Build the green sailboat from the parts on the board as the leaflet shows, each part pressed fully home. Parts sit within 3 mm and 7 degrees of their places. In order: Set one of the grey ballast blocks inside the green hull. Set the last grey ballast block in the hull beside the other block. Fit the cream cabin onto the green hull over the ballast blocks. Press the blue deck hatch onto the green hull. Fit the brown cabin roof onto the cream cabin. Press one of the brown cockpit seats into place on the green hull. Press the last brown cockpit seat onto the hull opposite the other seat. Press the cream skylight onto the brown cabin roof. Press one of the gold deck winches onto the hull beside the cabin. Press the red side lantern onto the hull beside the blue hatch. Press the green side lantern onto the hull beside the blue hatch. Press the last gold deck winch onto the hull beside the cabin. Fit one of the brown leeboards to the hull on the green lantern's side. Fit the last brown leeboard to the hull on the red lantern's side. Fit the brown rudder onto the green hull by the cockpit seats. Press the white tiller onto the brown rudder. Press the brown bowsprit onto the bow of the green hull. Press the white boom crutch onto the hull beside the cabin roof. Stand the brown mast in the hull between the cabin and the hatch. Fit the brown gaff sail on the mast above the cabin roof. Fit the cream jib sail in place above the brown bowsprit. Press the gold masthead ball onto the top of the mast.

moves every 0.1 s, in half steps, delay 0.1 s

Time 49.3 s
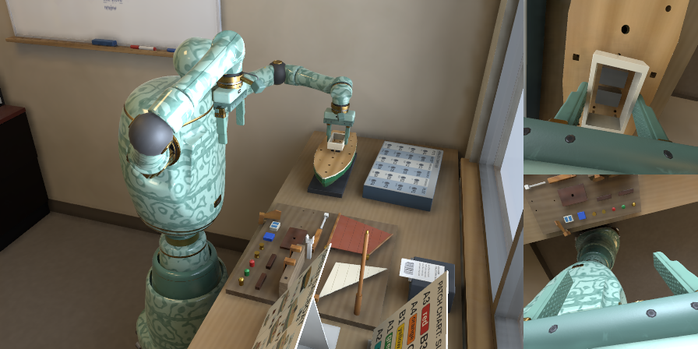C530 R479632536500600500468500405110e440607484 L570707673500600500405500532057e511650718

hold
L498502500
L498508498
L500510500
L500510500
L500510500
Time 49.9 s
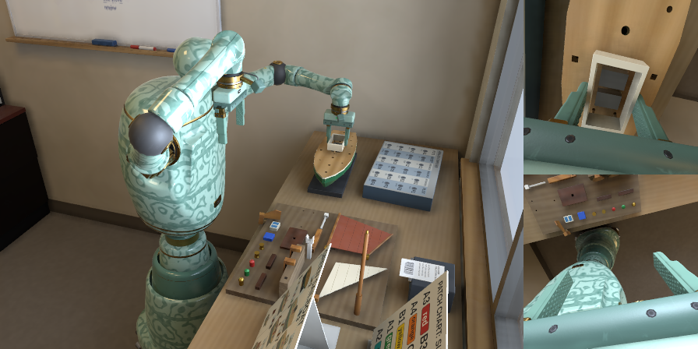C530 R479632536500600500468500405110e440607484 L570709673500600500405500532057e512651718

L498510500
L498510500
L500512500
hold
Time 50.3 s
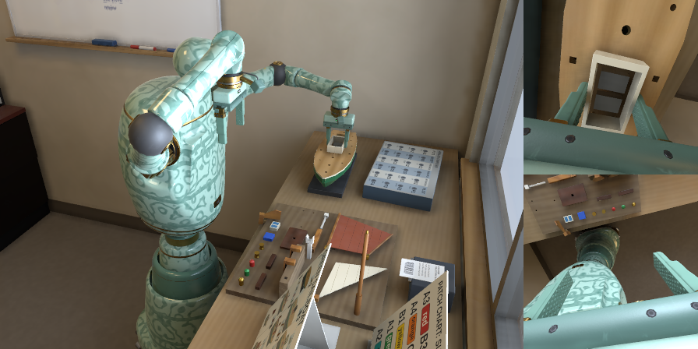C530 R479632536500600500468500405110e440607484 L570712673500600500405500532057e512652718

hold
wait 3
L500504500
L500510500
L500514500
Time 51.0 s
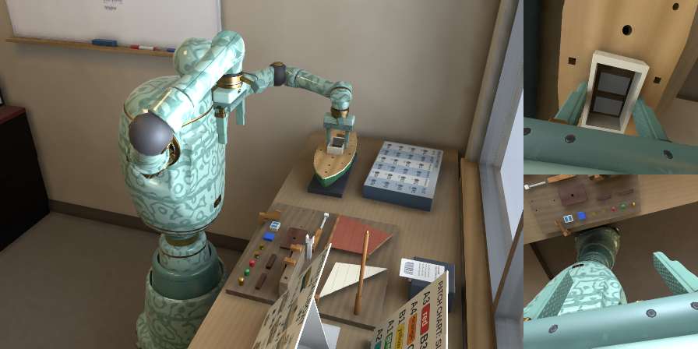C530 R479632536500600500468500405110e440607484 L570712673500600500405500532057e512652718

L500518500
L500520500
L500518500
L500508500
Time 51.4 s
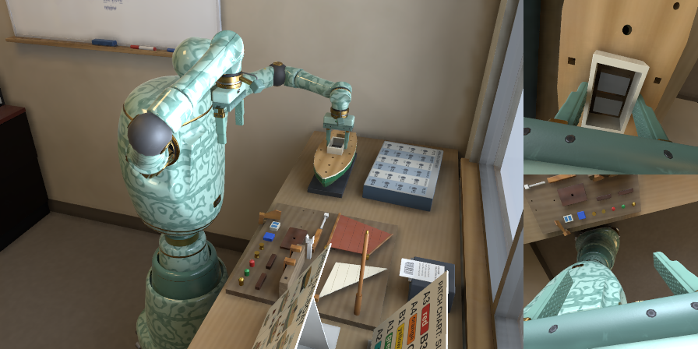C530 R479632536500600500468501405110e440607484 L570712673500600500405500532057e512652717

L500498500
L500496500
hold
hold
hold
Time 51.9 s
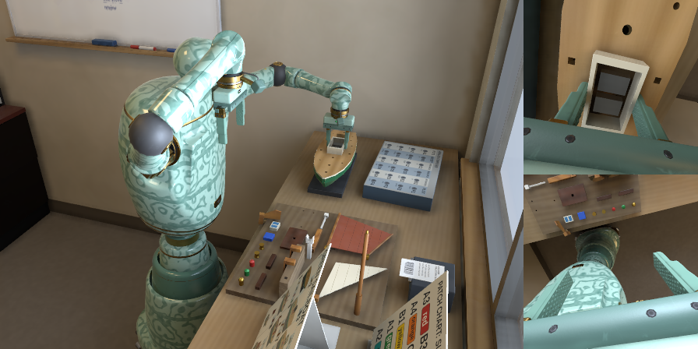C530 R479632536500600500468500405110e440607484 L570712673500600500405500532057e512652718

L500498500
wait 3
L500500500500500500510
L500500500500500500508
hold
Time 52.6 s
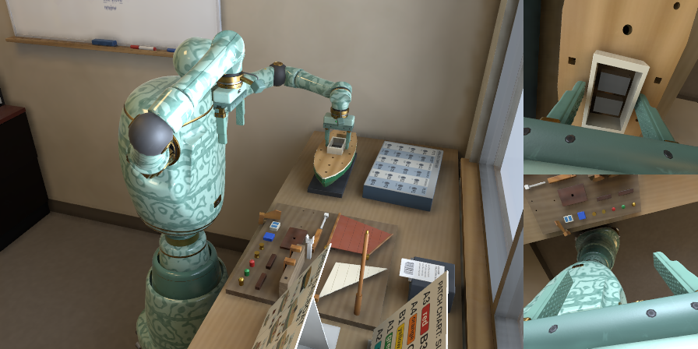C530 R479632536500600500468500405110e440607484 L570712673500600500405500532067e512652718

hold
hold
L498498500
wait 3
L500484502
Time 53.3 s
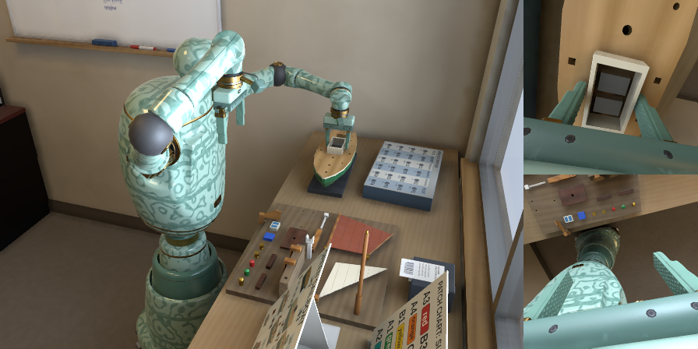C530 R479632536500600500468500405110e440607484 L570712673500600500405500532065e512652718

L498470498
L491458484
L481458465
L465466442
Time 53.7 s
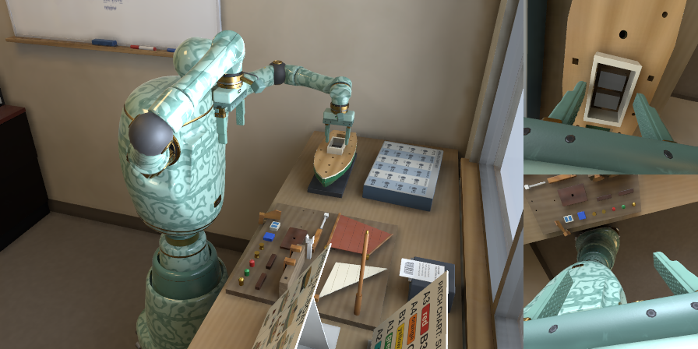C530 R479632536500600500468500405110e440607484 L569706671500600500405500532065e512650718

L453476421
L445484407
L443488401500500502479
L443494399
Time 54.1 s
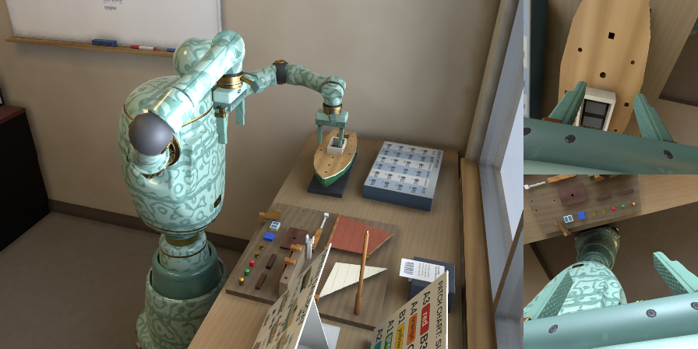C530 R479632536500600500468500405110e440607484 L557701652500600500405500532054e516649713

L443496399
L441498398
L441500398
L441502398
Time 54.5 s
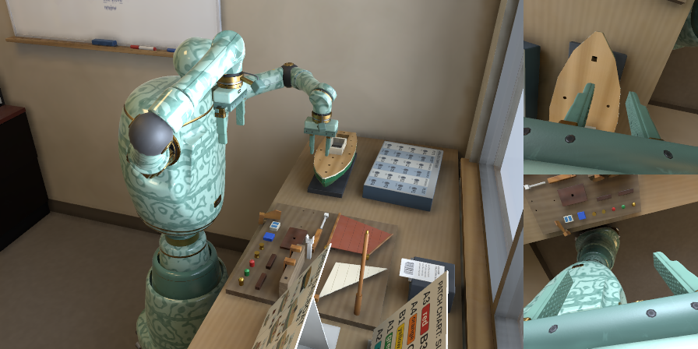C530 R479632536500600500468500405110e440607484 L545701631499600501405499532044e525649701

L443504399
L441506398500502500500
L443510401
L443510399
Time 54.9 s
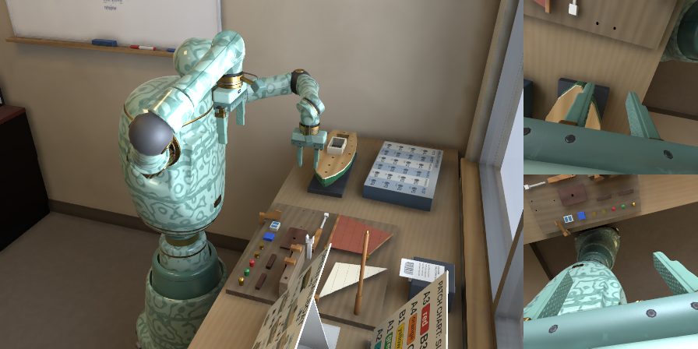C530 R479632536500600500468500405110e440607484 L534702613499600501405499532044e532650688

L443512399
L443516399
L443520401
L445522401
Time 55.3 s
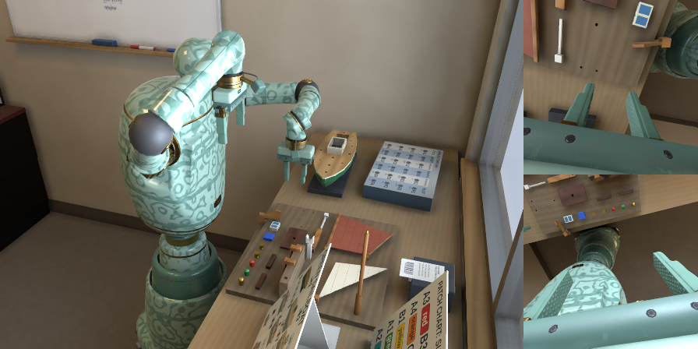C530 R479632536500600500468500405110e440607484 L520705590499600501405499532044e537653660

L444526403
L446532405
L449540408498502500500
L454546417
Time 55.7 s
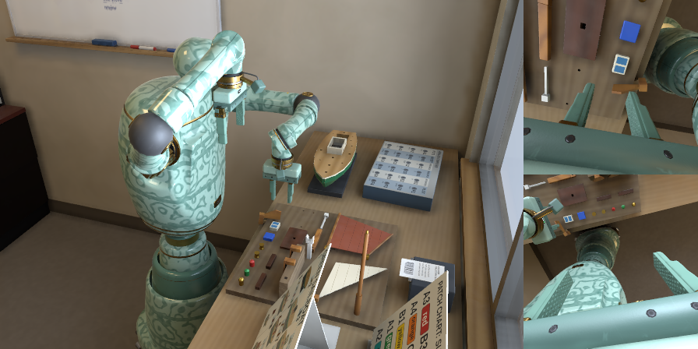C530 R479632536500600500468500405110e440607484 L509712570499600501406499533044e534658638

L463548431
L474550450
L482548468e482540470
L491542484
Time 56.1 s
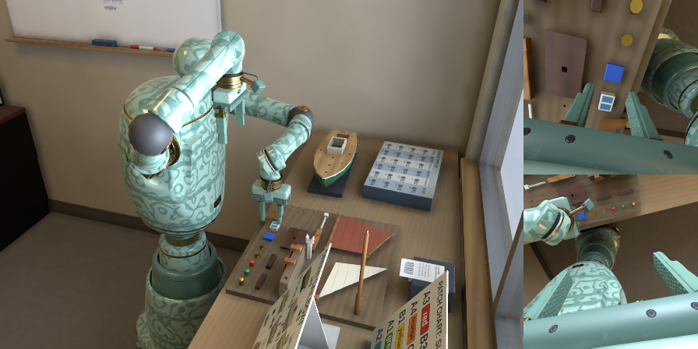C530 R479632536500600500468500405110e440607484 L502722559499600501406499533044e529664626

L495534493
L498518498
hold
hold
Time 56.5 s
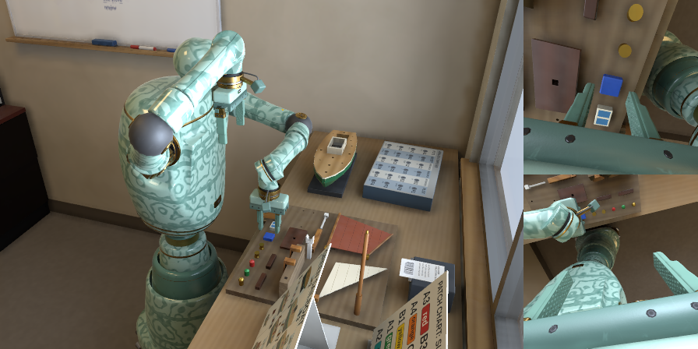C530 R479632536500600500468500405110e440607484 L501726558499600500406499533044e528668626

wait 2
L498510502498500502500
L497522504496500501500
L498530502
L498530500
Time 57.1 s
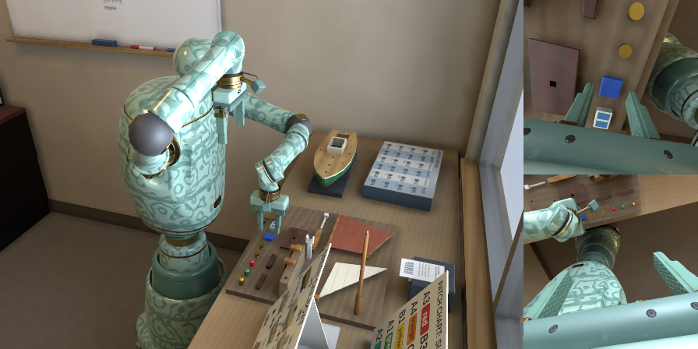C530 R479632536500600500468500405110e440607484 L501728558498600499406499533044e528670627

L498524500
L500514502
L500506502
hold
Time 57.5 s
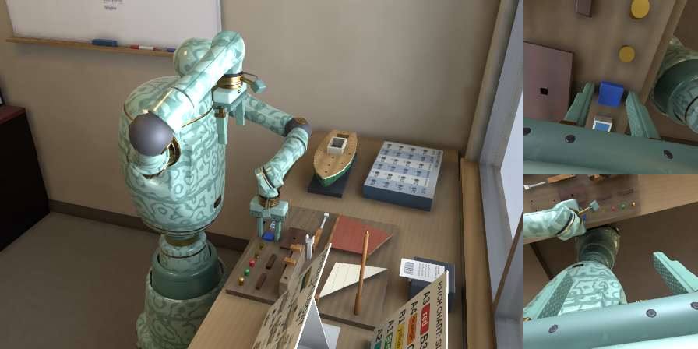C530 R479632536500600500468500405110e440607484 L501734558498600498406499533044e528673627

hold
L500498500500500500460
L500498500500500500460
L500500500500500500471
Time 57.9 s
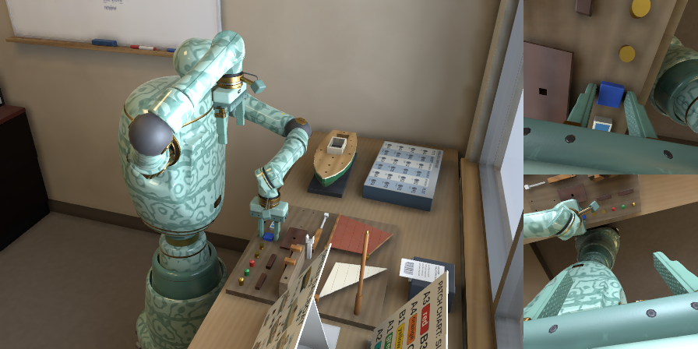C530 R479632536500600500468500405110e440607484 L501734558498600498406499533029e528673627

hold
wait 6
L498490500
L500478502
L501460504
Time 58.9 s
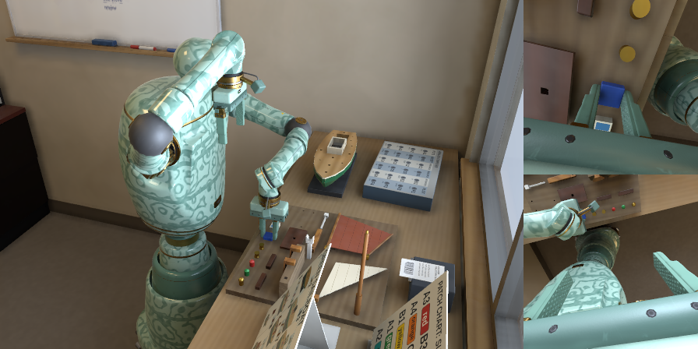C530 R479632536500600500468500405110e440607484 L501733558499600498406499533029e528672627

L504448509
L516436524
L527432540
L541434559e528464563
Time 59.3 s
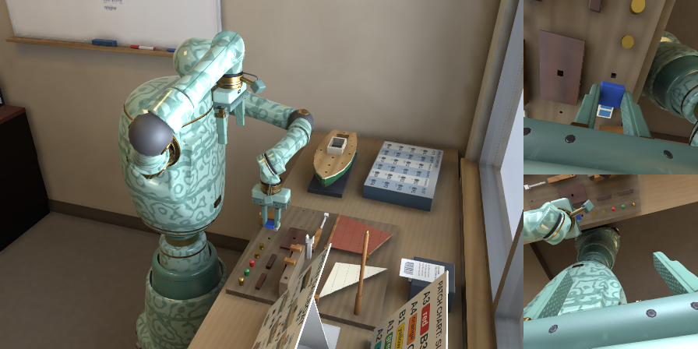C530 R479632536500600501468501405110e440607484 L504720562499600498406500533029e532663632

L550442576502498502500
L556452585
L559460592
L560468594
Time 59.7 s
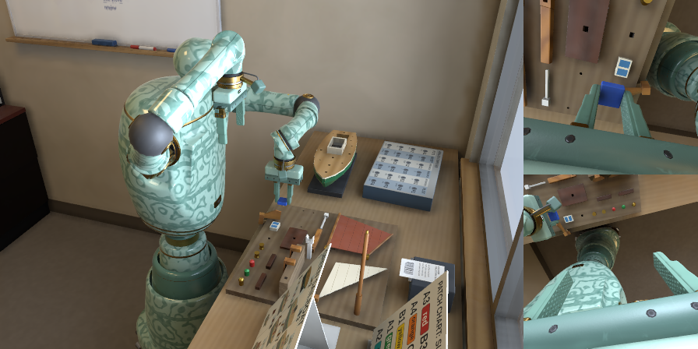C530 R479632536500600501468501405110e440608484 L516709579498600498405499532029e537657650

L562472594502500498500
L564478597
L564484597
L564488597
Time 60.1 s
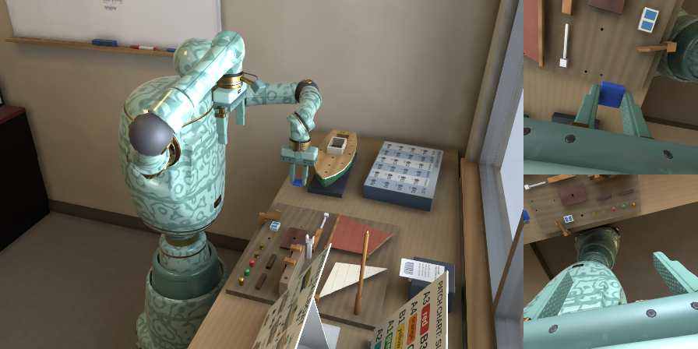C530 R479632536500600501468501405110e440608484 L529705598499600499405499533029e536652672

L564490597502498500500
L564494595
L562496594
L561500592502500498500
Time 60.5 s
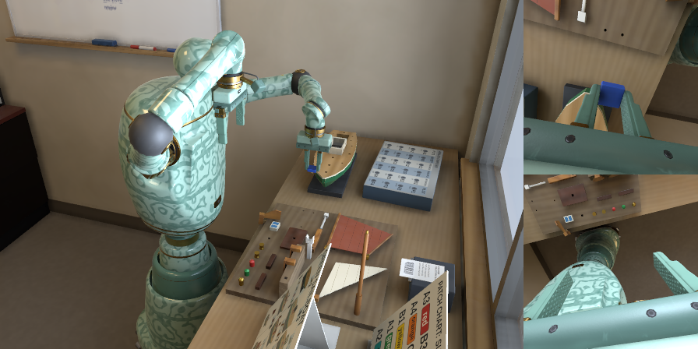C530 R479632536500600500468501405110e440608484 L542703615498600499405499532029e533650686

L556504585
L550508576
L542512564502498500500
L536514552
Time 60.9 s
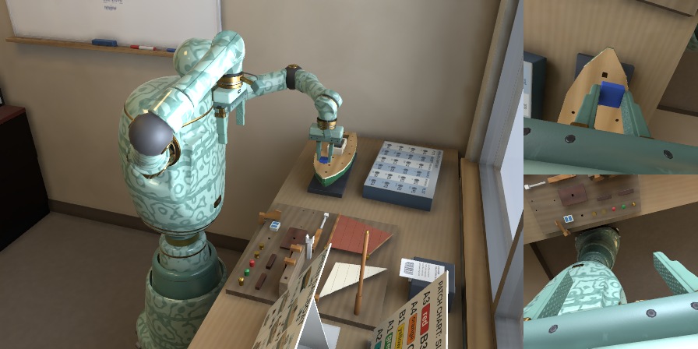C530 R479632536500600500468501405110e440608484 L554705634499600500405499531029e525649701

L528516541
L517516528
L509514516
L503508507
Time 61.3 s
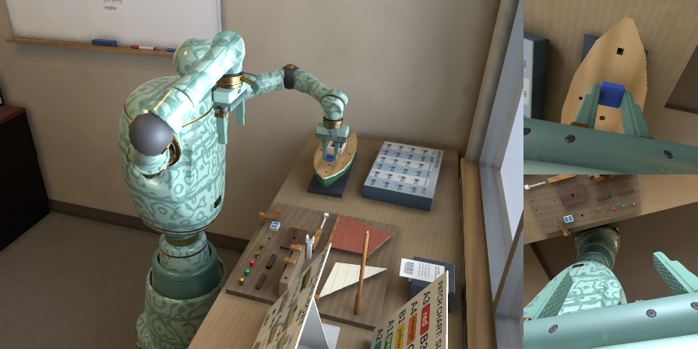C530 R479632536500600500468500405110e440608484 L559708640499600500405499531029e524650704

hold
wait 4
L500498498
hold
hold
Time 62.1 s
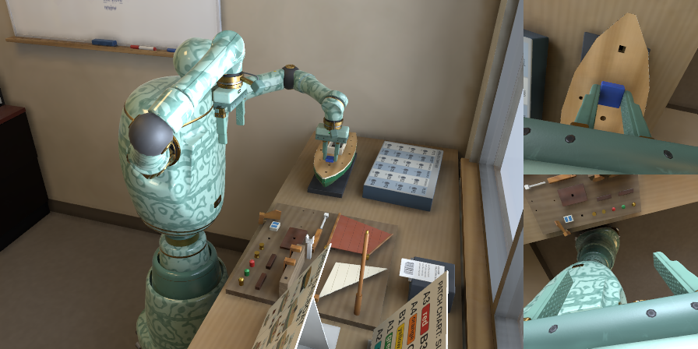C530 R479632536500600500468500405110e440607484 L559708640499600500405499531029e524650704

hold
L498502502
L496506501
L496510501
L498510502
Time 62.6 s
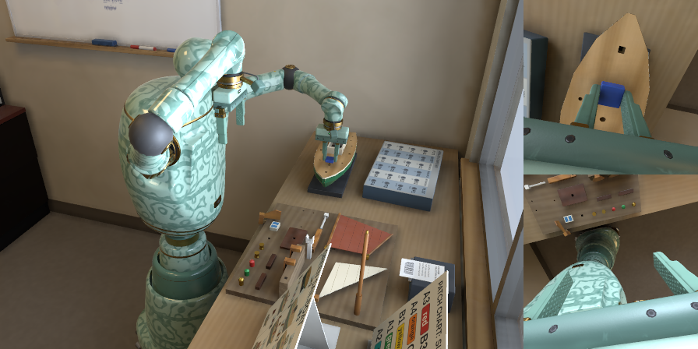C530 R479632536500600500468500405110e440607484 L558710640499600500405499531029e523651704

L498510502
L500510500
L500510500
L500510500
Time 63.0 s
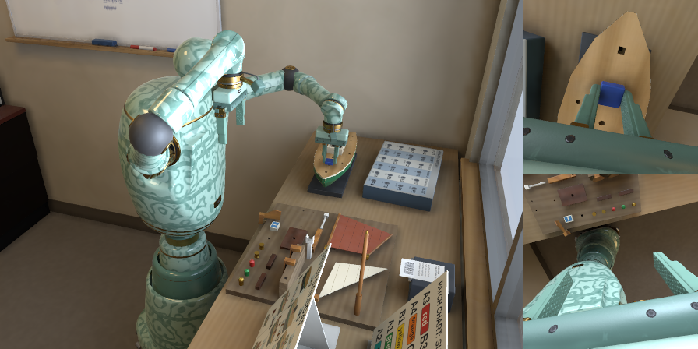C530 R479632536500600500468500405110e440607484 L558712640499600500405499531029e523652704

L500508500
hold
hold
hold
L498506500502502498500
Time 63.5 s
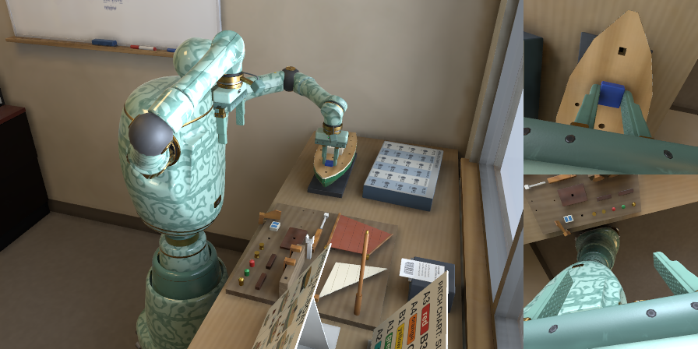C530 R479632536500600500468500405110e440607484 L558713640499600500405499531029e523652704

L498510500
L498516500502500498500
L498520500
hold
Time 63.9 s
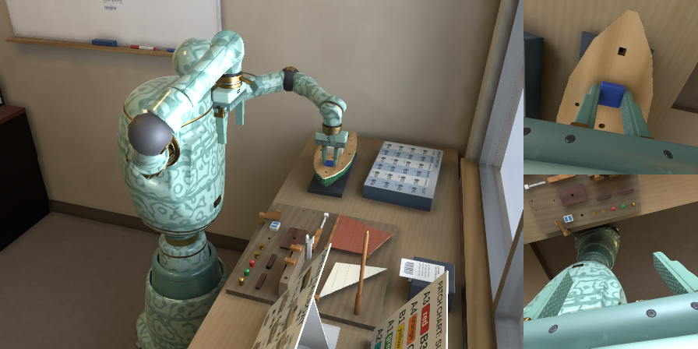C530 R479632536500600500468500405110e440607484 L558713640500600501405500531029e524652704

hold
L498508500
L498498500
L498496500
hold
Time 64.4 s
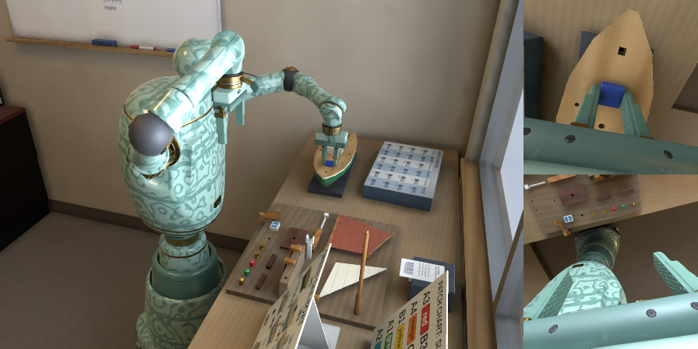C530 R479632536500600500468500405110e440608484 L558714640500600501405500532029e524652704

hold
L498498500500500500500
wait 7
L498498500500500500510
L498498500500500500508
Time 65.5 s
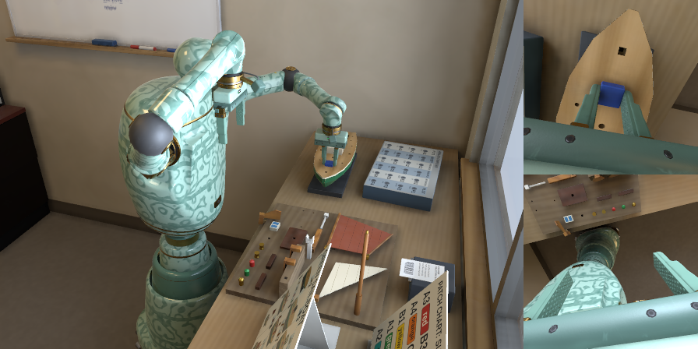C530 R479632536500600500468500405110e440607484 L558714640500600501405500531029e524652704

hold
hold
hold
hold
L500486500
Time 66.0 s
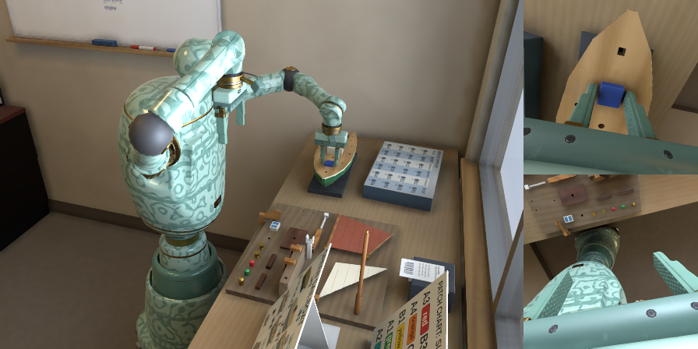C530 R479632536500600500468500405110e440607484 L558713640500600501405500531037e524652704

L497474495
L492470480
L482474460
L474482436
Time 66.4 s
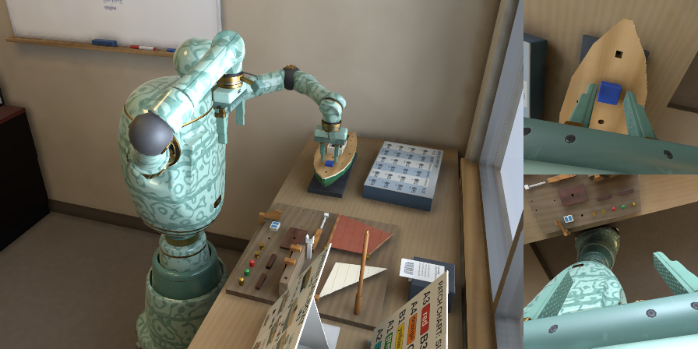C530 R479632536500600500468500405110e440607484 L556708636500600501405500532037e525650702

L467490420500500502500
L462500408
L458504404500502500537
L459508402
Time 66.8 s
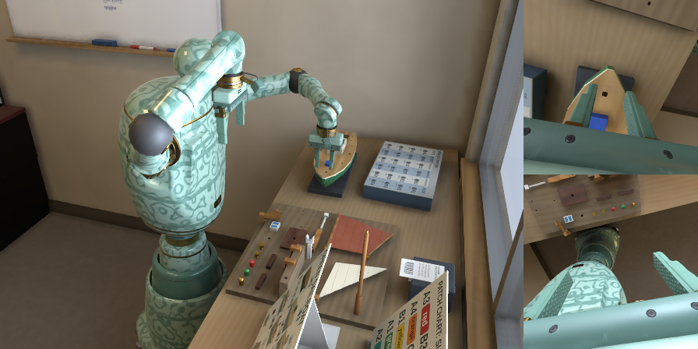C530 R479632536500600500468500405110e440607484 L549708618500600502405499532054e532650688

L459510402
L459514402498500502500
L459516402
L459518402
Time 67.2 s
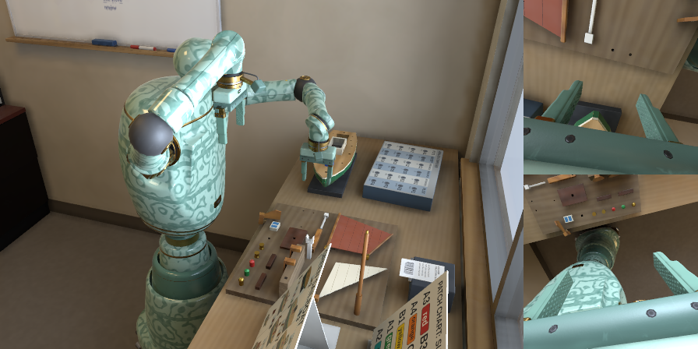C530 R479632536500600500468500405110e440607484 L540710598499600502405498532074e537653670

L460516404
L460520404
L460522404
L460524406
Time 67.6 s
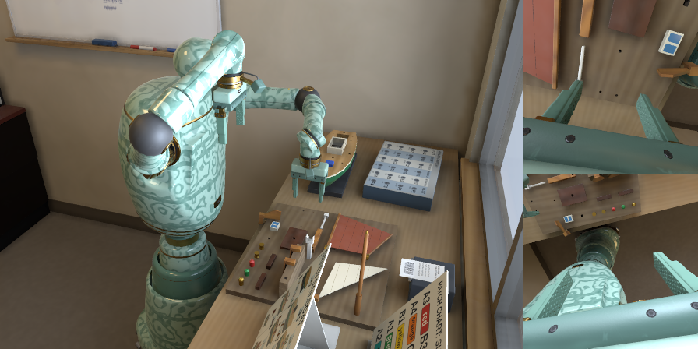C530 R479632536500600500468500405110e440607484 L532714580499600502405498532074e537655655

L461526410498502500500e481528414
L465528419
L472526429
L477526442
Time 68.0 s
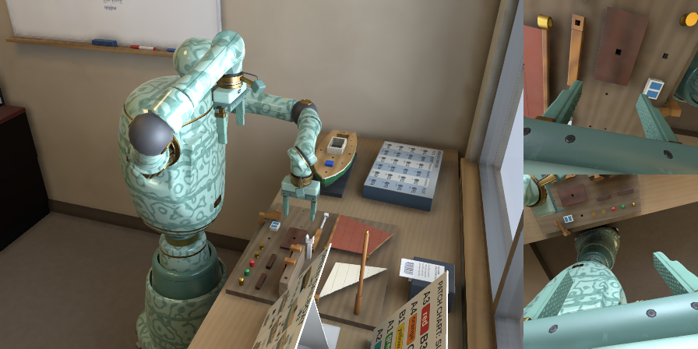C530 R479632536500600500468500405110e440607484 L524720561499600501406498533074e532661633

L483526456
L487524473498500500500
L493520484
L497512493
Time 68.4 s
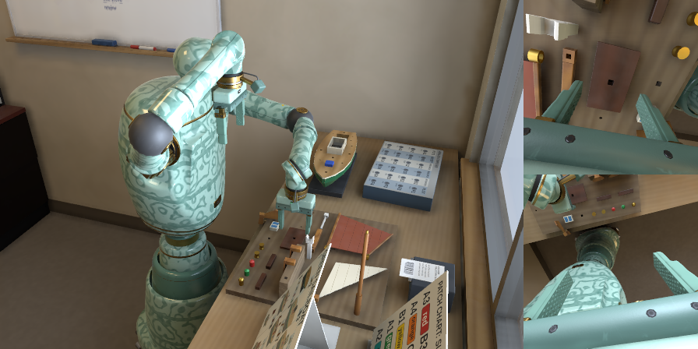C530 R479632536500600500468500405110e440607484 L521725554499600501406498533074e529663626

hold
hold
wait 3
L500498502
hold
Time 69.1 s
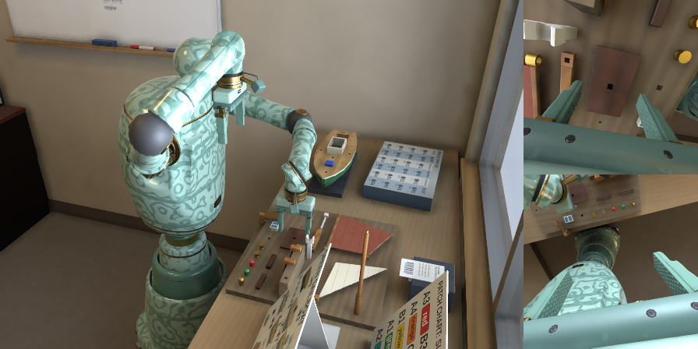C530 R479632536500600500468500405110e440607484 L521726553499600500406499533074e529664626

hold
hold
L500512502
L500524502
L500532502
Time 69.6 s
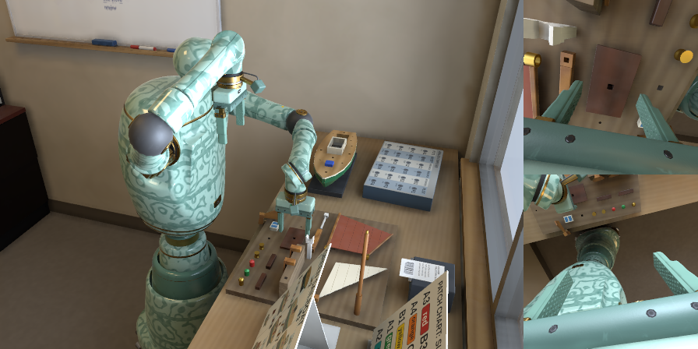C530 R479632536500600500468500405110e440607484 L521727554499600500406499533074e529665626

L500530500
L500524502
L500514500
L500506500
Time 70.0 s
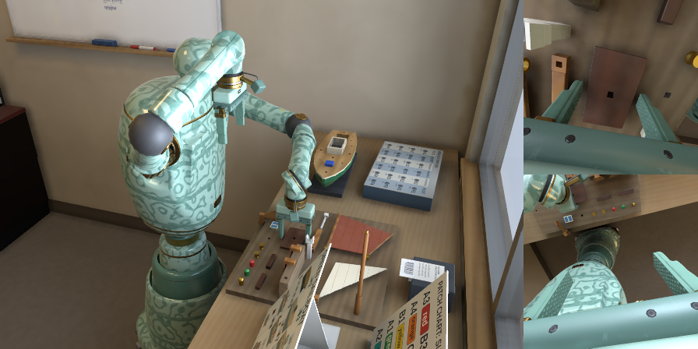C530 R479632536500600500468500405110e440607484 L521733554499600500406499533074e528668626

hold
hold
L498500502500500500460
L498500502500500500460
L500498500500500500460
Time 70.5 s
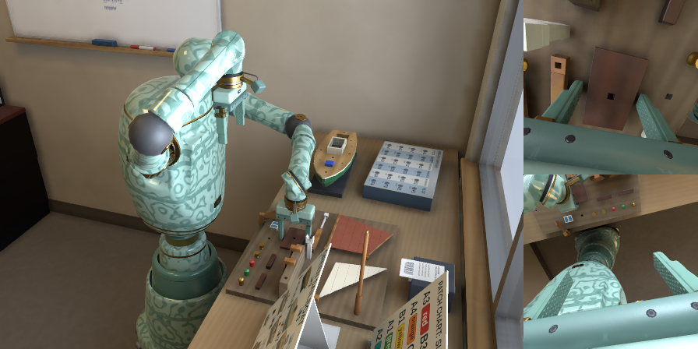C530 R479632536500600500468500405110e440607484 L521734554499600500406499533072e528669626

L500498500500500500490
L500498500500500500490
L498500502500500500490
hold
hold
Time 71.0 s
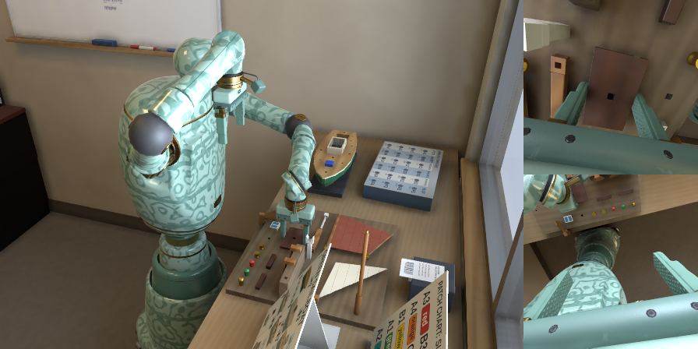C530 R479632536500600500468500405110e440607484 L521734554499600500406499533059e528669626

L500498500
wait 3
L498488500
L500476502
L502462509
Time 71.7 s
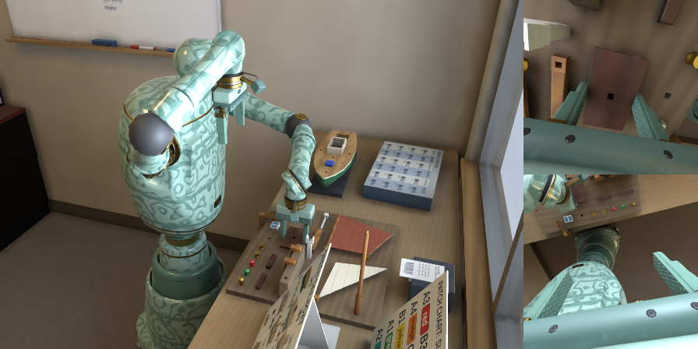C530 R479632536500600500468500405110e440607484 L521731554499600500406499533059e528667626

L508452520
L516446542
L524448564e528476563
L530452582
